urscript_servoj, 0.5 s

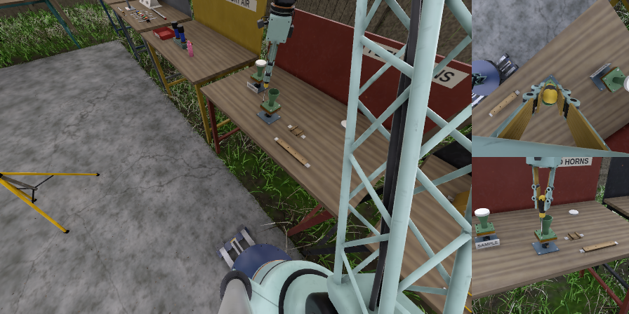R joints -29 42 74 3 64 -79, 820 453 271, -2 5 -100, 96 29 -1, 31. Torso joints 143. Camera 43 242 710, 49 25 -84, 45 -89 0
servoj([-0.5019, 0.7322, 1.2924, 0.0577, 1.1171, -1.3859])
rq_move(211)
set_torso([0.143])

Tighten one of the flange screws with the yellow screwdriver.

servoj([-0.5017, 0.7374, 1.3013, 0.0587, 1.1028, -1.3866])
rq_move(255)
